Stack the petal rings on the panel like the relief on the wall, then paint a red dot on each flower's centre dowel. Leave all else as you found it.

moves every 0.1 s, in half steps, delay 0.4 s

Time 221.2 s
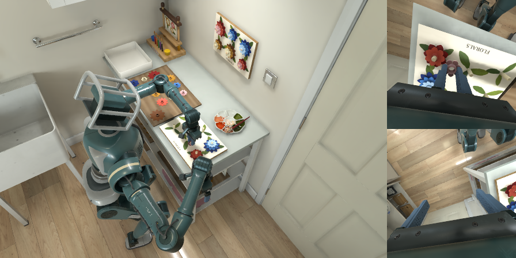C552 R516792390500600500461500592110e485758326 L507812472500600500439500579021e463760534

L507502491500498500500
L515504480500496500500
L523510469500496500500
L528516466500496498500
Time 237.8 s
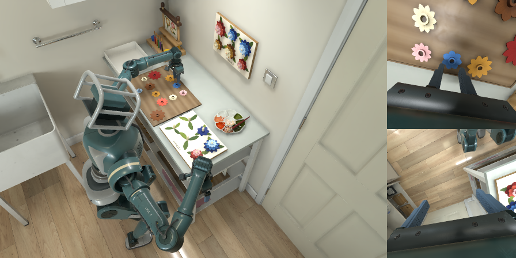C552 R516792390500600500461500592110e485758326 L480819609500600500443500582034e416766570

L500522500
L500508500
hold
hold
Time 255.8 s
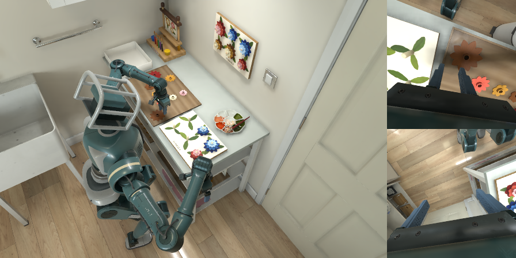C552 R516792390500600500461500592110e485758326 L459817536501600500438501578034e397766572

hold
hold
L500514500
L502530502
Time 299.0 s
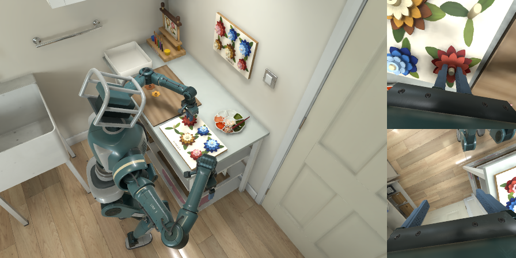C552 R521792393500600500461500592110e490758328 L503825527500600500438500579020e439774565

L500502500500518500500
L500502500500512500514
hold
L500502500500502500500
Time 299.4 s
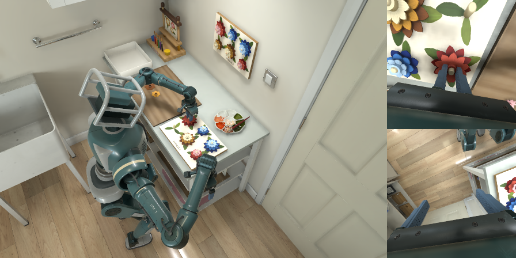C552 R521792393500600500461500592110e490758328 L503824527500600500447500585020e439773565

hold
L500498500
L500486500
L500472502
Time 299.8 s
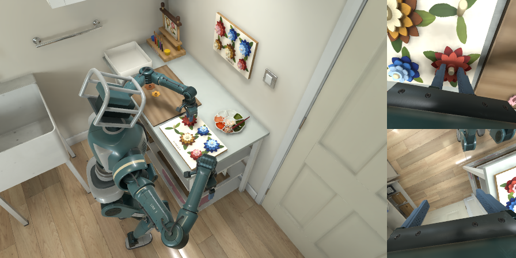C552 R521792393500600500461500592110e490758328 L503824527500600500454500589032e439772565

L499452506
L498440512
L495450532
L491472555
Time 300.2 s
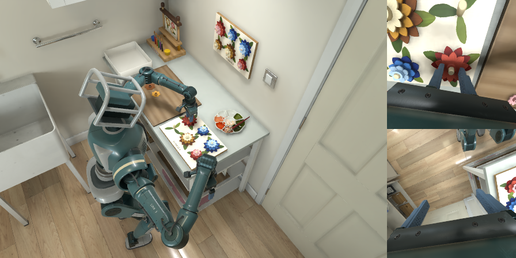C552 R521792393500600500461500592110e490758328 L503823527500600500454500589034e439771565

L488494579
L484506591
L483512597
L483512599502502500500e457496516
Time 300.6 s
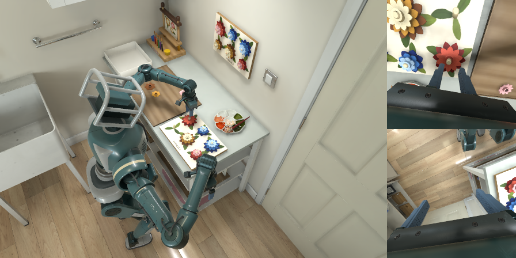C552 R521792393500600500461500592110e490758328 L502813530500600500454500589034e438768566

L483512599e464492513
L485510597
L485510597500500500500
L483510597
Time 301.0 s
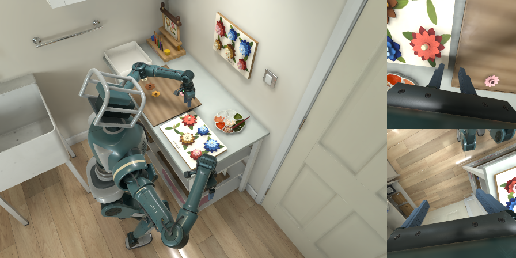C552 R521792393500600500461500592110e490758328 L498813552500600499454500589034e426767571

L484510591
L487510583
L491508561
L495504536502502500500
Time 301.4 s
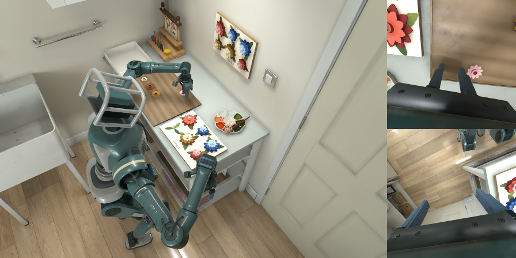C552 R521792393500600500461500592110e490758328 L495815571500600500455500589034e421767572

L498502516
L499500504
hold
hold
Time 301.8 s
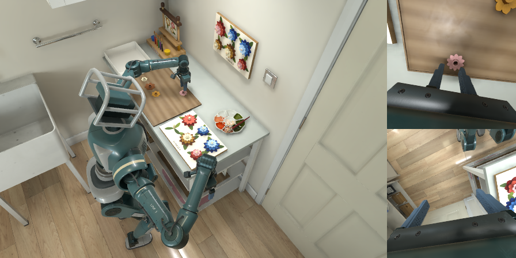C552 R521792393500600500461500592110e490758328 L492817590500600499455500589034e419768573

L500514500
L500530502500498500500
L500546502
L500554500e500514498
L500548500e500512498
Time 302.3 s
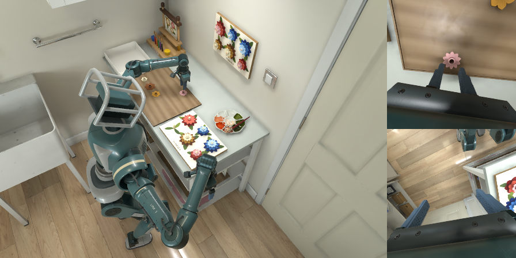C552 R521792393500600500461500592110e490758328 L491817591500600500456500590034e419768573

L500532500e500506500
L500516500
hold
L500504500500500500482
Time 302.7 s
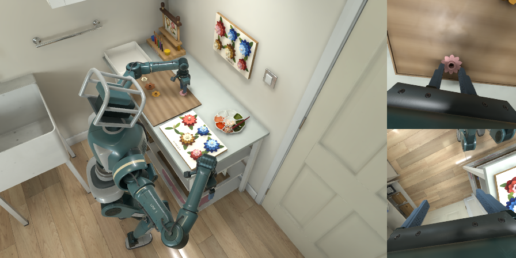C552 R521792393500600500461500592110e490757328 L491828591499600500455500589034e419771572

hold
hold
hold
hold
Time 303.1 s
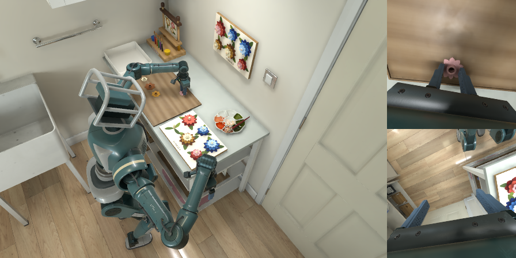C552 R521792393500600500461500592110e490758328 L491830591500600500455500589034e419772573

hold
L500494500
L500482500
L500456498
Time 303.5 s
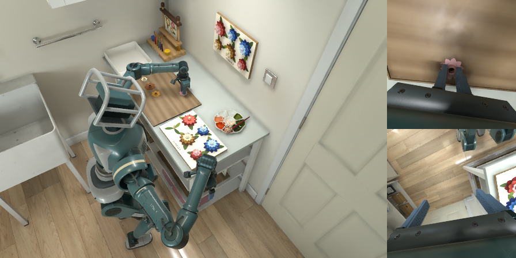C552 R521792393500600500461500592110e490758328 L491830591500600500455500589020e419772573

L501428494
L505418479500496500500
L509430455500492500500
L513452431500492500500
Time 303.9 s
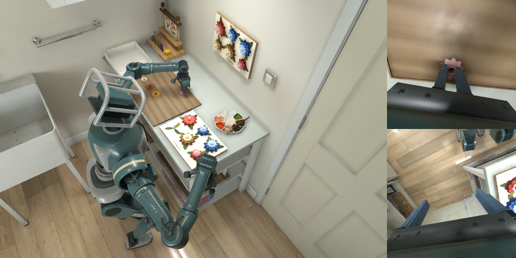C552 R521792393500600500461500592110e490758328 L491826591500600500455500589020e419770573

L514478411498490502500
L517494401498486500500e517494496
L518502398500486500500
L516502395500486500500
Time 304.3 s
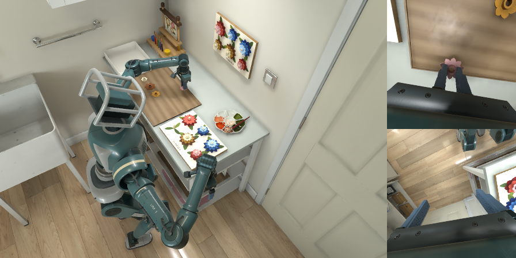C552 R521792393500600500461500592110e490758328 L493811582500600501451500587020e420766573

L516504397498486500500
L517502401498488500500
L517502405500488500500
L512502423500488500500
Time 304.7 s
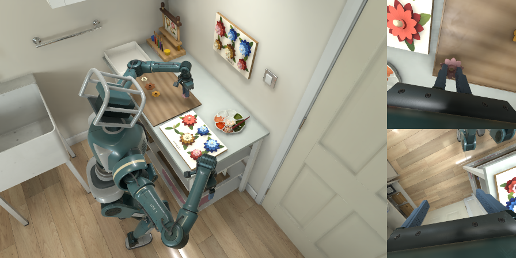C552 R521792393500600500461500592110e490758328 L497811559500600501442499581020e424766572

L508502449
L504500472498496500500
L502500490
hold
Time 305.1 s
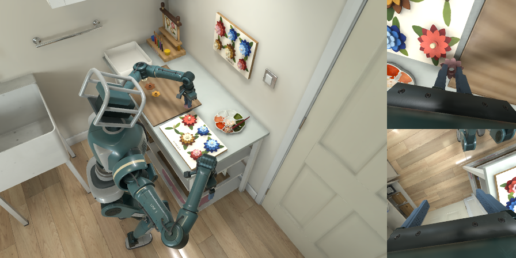C552 R521792393500600500461500592110e490758328 L501811539500600501435499576020e433767568

hold
L502502488500496502500
L504506474500492502500
L508512463500486500500e518500491
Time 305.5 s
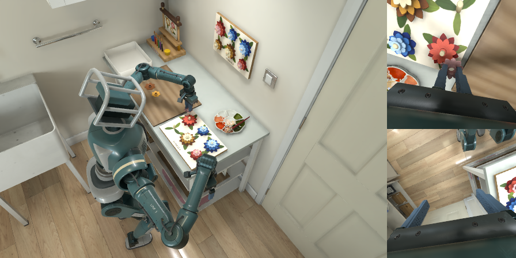C552 R521792393500600500461500592110e490758328 L501811535500600500433500574020e435768567

L508518459500484500500e518502491
L505526470500490500500
L502530486500494500500
L501526496
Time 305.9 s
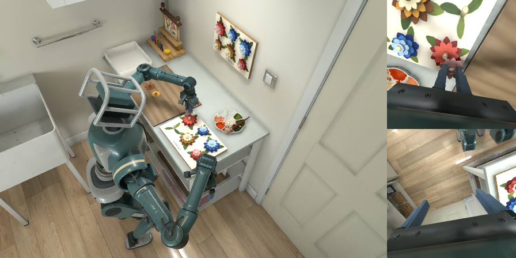C552 R521792393500600500461500592110e490757328 L502813530500600500429500570020e438768566

L500524500
L500520500
L500520500
L500512500
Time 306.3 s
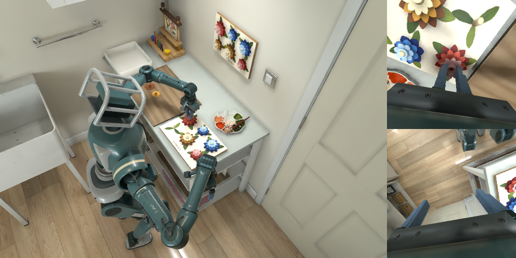C552 R521792393500600500461500592110e490758328 L503818526499600500425500566020e440770565

hold
hold
L500500500500500500514
hold
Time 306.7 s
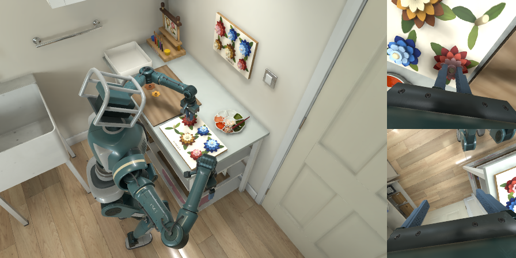C552 R521792393500600500461500592110e490758328 L503822526499600500425500566020e439772565

hold
hold
L500500500
L500488500
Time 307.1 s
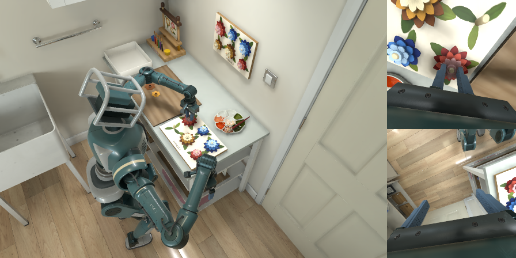C552 R521792393500600500461500592110e490758328 L503822526500600500425500566034e439772565

L500474500
L493456507500502500500
L483448520
L468462540500504500500
L450484559500508500500
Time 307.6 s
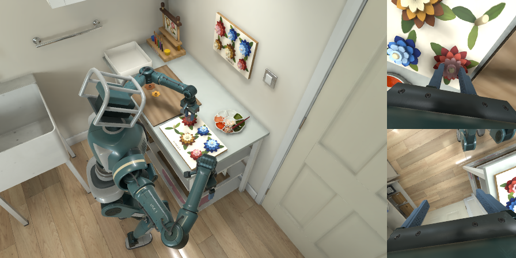C552 R521792393500600500461500592110e490758328 L503820526500600500425500566034e439771565

L441500570500508500500
L436506575500508500500e408494530
L434506577500510500500e407492524
L434506577500510500500e410492517
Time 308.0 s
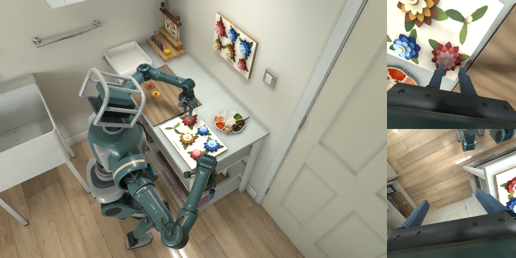C552 R521792393500600500461500592110e490758328 L497811533500600500427500568034e431768569

L434506577500510500500
L434506577500508502500
L432508577500508502500
L434508577500510500500
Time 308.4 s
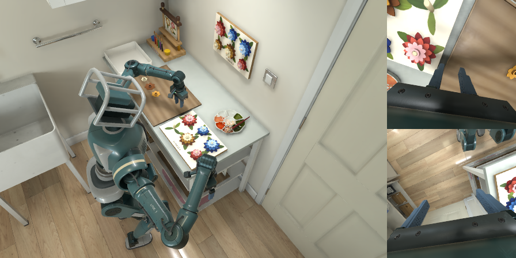C552 R521792393500600500461500592110e490758328 L485812547500600500431500572034e416767574

L433506579500510500500
L433506579500508500500
L434508577502508500500
L436508575502510500500
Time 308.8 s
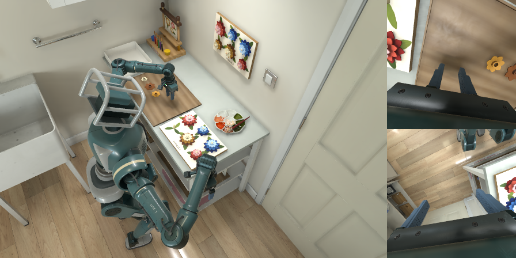C552 R521792393500600500461500592110e490758328 L468814566500600499437500578034e392765575

L434506577500510500500
L436506577500508500500
L438506573502508500500
L443506566502508500500
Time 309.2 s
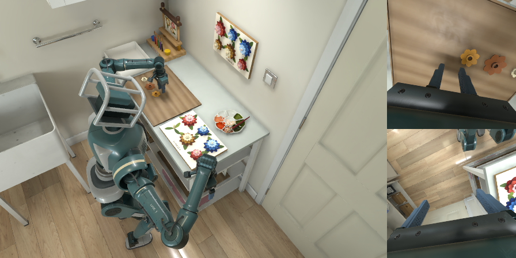C552 R521792393500600500461500592110e490758328 L453816583500600500443500582034e378764571

L458504548500506500500
L473502528
L488502512
hold
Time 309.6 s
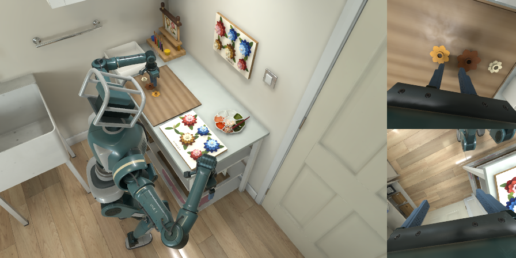C552 R521792393500600500461500592110e490758328 L438817600500600500448500586034e370762568

hold
L502500500
L502502500500502500500
L500512500
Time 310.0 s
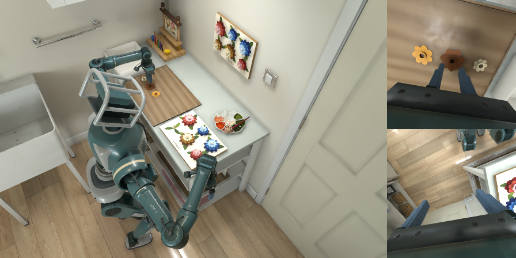C552 R521792393500600500461500592110e490758328 L433817605500600499450501587034e369762568

L500528500
L500544502502500500500
L500556502
L500546500
L498532500
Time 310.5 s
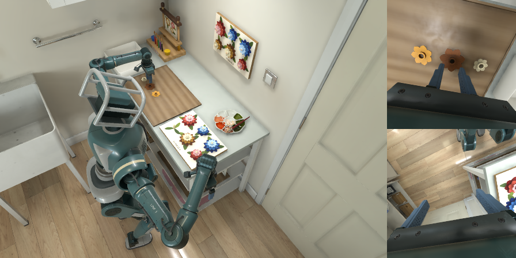C552 R521792393500600500461500592110e490758328 L433819605500600500451501587034e369762568

L498516500
hold
hold
L500502500500500502482
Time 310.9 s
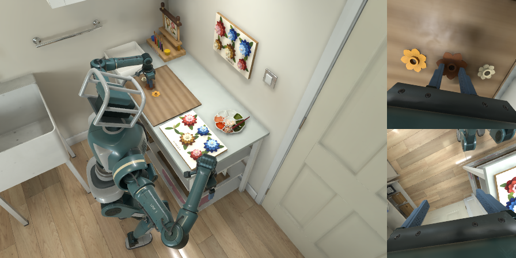C552 R521792393500600500461500592110e490758328 L433829606500600500451500587034e370762568

hold
hold
hold
L500498500
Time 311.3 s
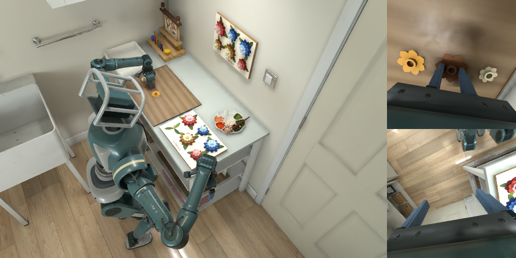C552 R521792393500600500461500592110e490758328 L433831606500600501451500587034e370762568

L500486500
L502468500
L503442496
L505420491
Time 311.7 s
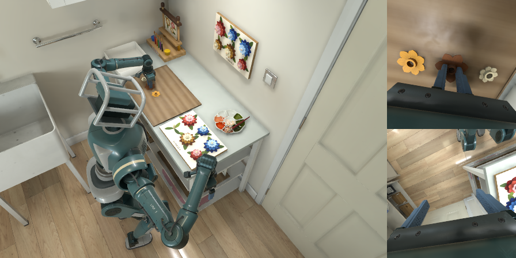C552 R521792393500600500461500592110e490758328 L433831606499600500451499587021e370762569

L515424470500498500500
L526442447
L538466425500496500500
L544488412498496500500
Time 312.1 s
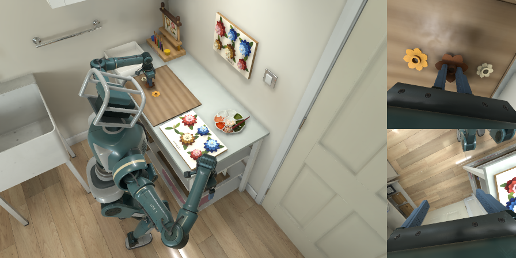C552 R521792393500600500461500592110e490758328 L434821605499600501451499587021e369761568

L545498406498496500500
L545502406498494500500
L545502406
L545502406500496500500
